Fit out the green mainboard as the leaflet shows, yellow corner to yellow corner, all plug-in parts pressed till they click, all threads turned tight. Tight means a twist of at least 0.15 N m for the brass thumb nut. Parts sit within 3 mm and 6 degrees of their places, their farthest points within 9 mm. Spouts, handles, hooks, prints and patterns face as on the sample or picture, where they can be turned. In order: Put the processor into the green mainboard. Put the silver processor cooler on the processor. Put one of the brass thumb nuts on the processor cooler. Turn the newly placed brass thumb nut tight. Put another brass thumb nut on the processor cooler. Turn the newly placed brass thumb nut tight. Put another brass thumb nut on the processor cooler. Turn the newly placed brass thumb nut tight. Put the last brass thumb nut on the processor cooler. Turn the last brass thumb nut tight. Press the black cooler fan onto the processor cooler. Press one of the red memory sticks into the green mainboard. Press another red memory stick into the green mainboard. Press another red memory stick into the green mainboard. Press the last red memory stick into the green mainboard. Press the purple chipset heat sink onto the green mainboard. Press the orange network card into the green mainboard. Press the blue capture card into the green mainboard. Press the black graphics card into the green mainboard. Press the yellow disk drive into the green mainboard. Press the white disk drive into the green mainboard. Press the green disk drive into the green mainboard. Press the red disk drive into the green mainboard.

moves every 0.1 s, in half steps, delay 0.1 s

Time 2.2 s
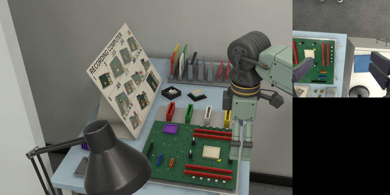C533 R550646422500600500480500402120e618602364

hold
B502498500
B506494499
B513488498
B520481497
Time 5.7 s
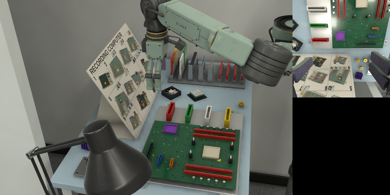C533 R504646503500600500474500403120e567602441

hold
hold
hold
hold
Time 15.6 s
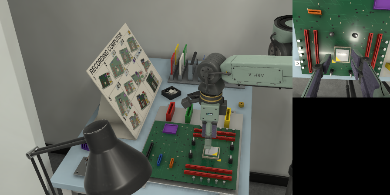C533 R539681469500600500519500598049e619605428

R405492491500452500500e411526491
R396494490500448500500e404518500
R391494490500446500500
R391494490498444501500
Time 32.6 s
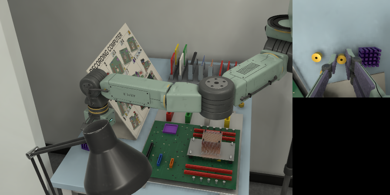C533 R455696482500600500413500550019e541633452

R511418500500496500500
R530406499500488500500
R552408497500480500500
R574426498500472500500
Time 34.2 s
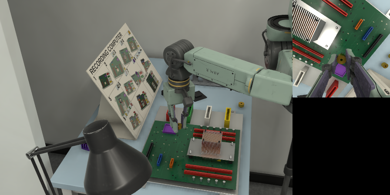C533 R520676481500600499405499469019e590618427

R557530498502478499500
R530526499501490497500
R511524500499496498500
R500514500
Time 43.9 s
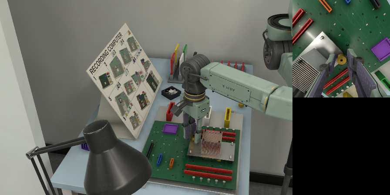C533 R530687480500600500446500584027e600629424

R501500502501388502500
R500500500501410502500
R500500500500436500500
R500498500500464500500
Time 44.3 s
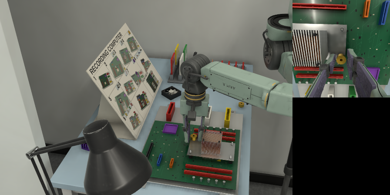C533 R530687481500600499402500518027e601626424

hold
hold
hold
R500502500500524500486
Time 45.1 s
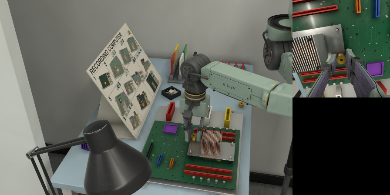C533 R530687481500600500413500549020e601626424

R499500498500612500500
R497500499500616500500e499520498
R497500499500616500500
R497500499500616500500
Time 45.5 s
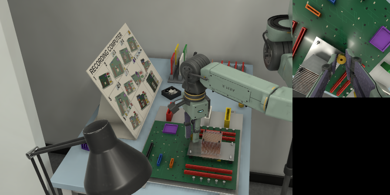C533 R530687481500600500478500598019e600630424

R498500501500614500500
R498500501500616500500
R498500501500608500500e497516499
R498500501500592500500
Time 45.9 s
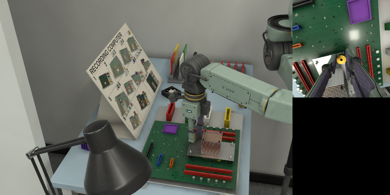C533 R530687481500600500549500587019e600632424

R498500501500564500510
R498500501500514500508
R500500500500464500500
R502500499500424500500
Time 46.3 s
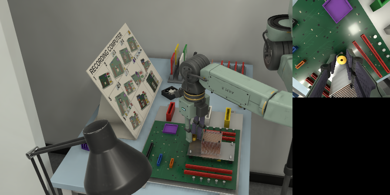C533 R530687481500600500579500561027e600634424

R500500500500398500500
R500500500500388500500
R500500500500386500500e502492499
R502500499500386500500
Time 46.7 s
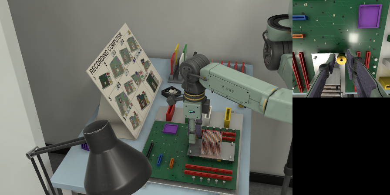C533 R530687481500600500528500596027e600631424

R500500500501386502500
R500500500501384502500
R500500500500386500500e502490499
R502500499500388500500
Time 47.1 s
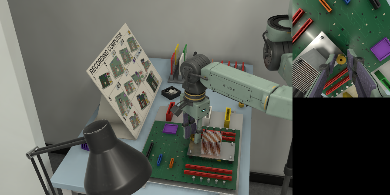C533 R530687481500600500446500584027e601629424

R500500500500388500500
R500500500500410500500
R500500500500440500485
R500500500500488500500
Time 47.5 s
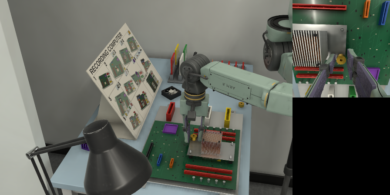C533 R530687481500600499403500523027e601626425

R500500500502536499500
R500500500500576500500e503518497
R500500500500602500500
R500500500500612500500
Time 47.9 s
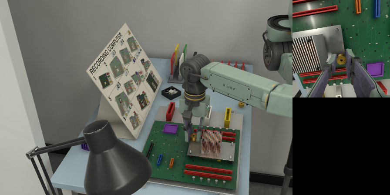C533 R530687481500600500413500550020e601627424

R500500500500612500500
R500500500500614500504e496516501
R500500500500614500500
R500500500500614500500
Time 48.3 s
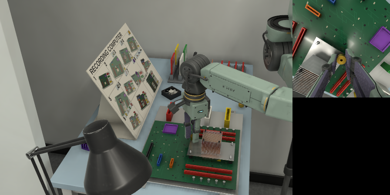C533 R530687481500600500468500595019e601630424

R500500500498616501500
R500500500498614501500
R500500500497610499500
R500500500497590499500e495512498
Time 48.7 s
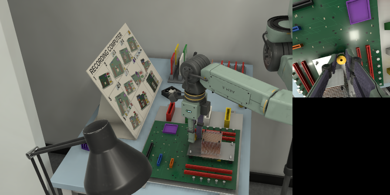C533 R530687481500600500559500581019e600632424

R500500500500562500510
R499500498500512500508
R499500498500464500500
R500500500500424500500
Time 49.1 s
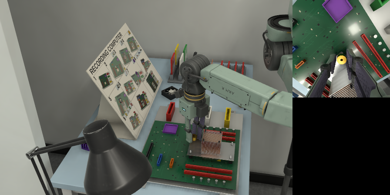C533 R530687481500600500579500561027e600634424

R500500500500398500500
R500500500500388500500
R500500500500384500500
R502500499500386500500e502494499
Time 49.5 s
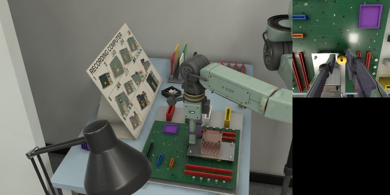C533 R530687481500600500517500599027e600631424

R502500499501386502500
R501500502501386502500
R500500500500388500500
R500498500500388500500
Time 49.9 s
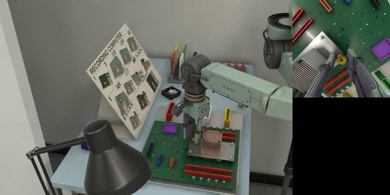C533 R530687481500600500438500579027e601630424

R500500500500388500500
R501500502500408500500
R501500502500438500486
R500500500500488500500
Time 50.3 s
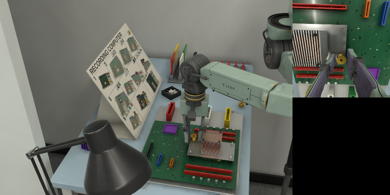C533 R530687481500600499402500518027e600626424

R499500498500536500500
R499500498500576500500e502518499
R499500498500602500500
R499500498500612500500
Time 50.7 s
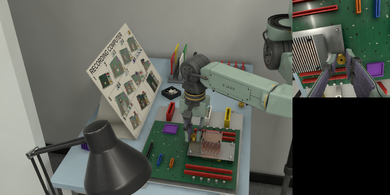C533 R530687481500600500413500548020e601627424

R500500500500616500493
R500500500500614500504
R500500500500612500500
R498500501500612500500e497518499
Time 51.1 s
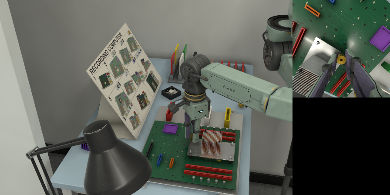C533 R530687481500600500478500598019e601630424

R498500501500616500500
R498500501498616501500
R498500501498610501500e495512498
R498500501498592501500
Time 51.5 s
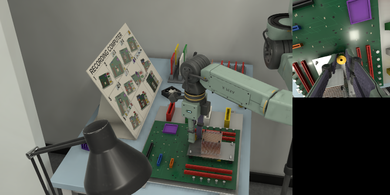C533 R530687481500600500558500582019e600632424

R500500500500568500500
R500500500500536500500
hold
hold
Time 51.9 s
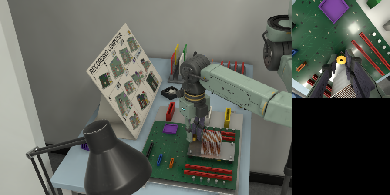C533 R530687481500600500586500551019e600634424

R500500500500476500510
R500500500500450500508
R499500498500422500500
R500498500500398500500
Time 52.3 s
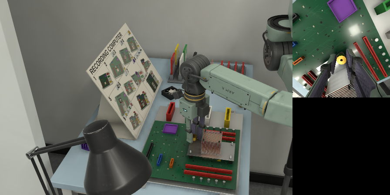C533 R530687481500600500570500571026e600634424

R500500500500390500500e500492500
R500500500500388500500
R500500500500384500500
R502500499500384500500
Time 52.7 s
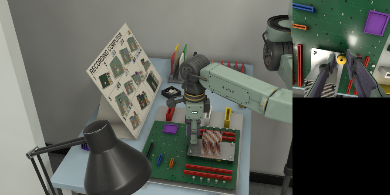C533 R530687481500600500497500600027e600631424

R500500500501386502500e503490501
R500500500501388502500
R500500500500388500500
R502500499500390500500e502492499
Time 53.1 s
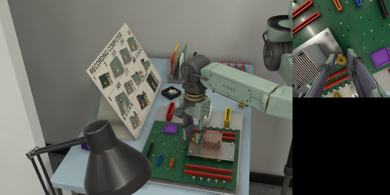C533 R530687481500600500423500564027e601628424

R500500500500410500500
R501500502500438500486
R501500502500488500500
R500500500500536500500
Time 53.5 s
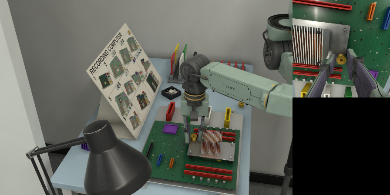C533 R530687481500600499401500513024e601627424

R499500498500576500500
R499500498500602500500
R499500498500612500500e500516500
R499500498500614500500
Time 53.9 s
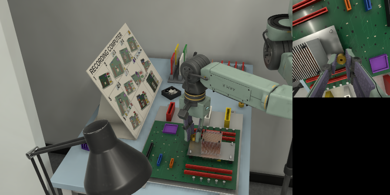C533 R530687481500600500425500566019e601628424

R499500498500616500500
R497500499500614500500
R498500501498614501500e497518499
R498500501498614501500
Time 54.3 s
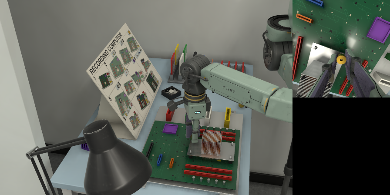C533 R530687481500600500500500600019e601631424

R498500501498614501500
R498500501498612501500
R498500501500590500500
R498500501500562500510
